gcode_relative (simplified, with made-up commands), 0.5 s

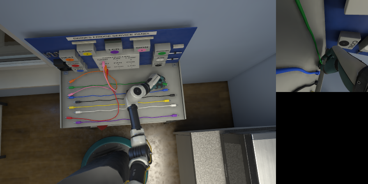R 448 -513 12, -37 -70 -61, 88 -47 1, 0, tips 15 38 124, 15 60 127, 6 44 70, -10 41 62, -21 39 56. Base. Camera 236 -290 1270, 17 -6 -98, -32 -95 0

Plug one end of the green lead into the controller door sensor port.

G91 G1 X4.0 Y8.2 Z21.0 A0.7 B0.0 C9.1 S0.0
M100 (thumb) -0.8 -7.0 3.5
M100 (index) -1.8 6.7 4.5
M100 (middle) 0.1 0.3 -4.3
M100 (ring) 0.1 -0.2 -3.0
M100 (little) -1.1 1.1 -2.3
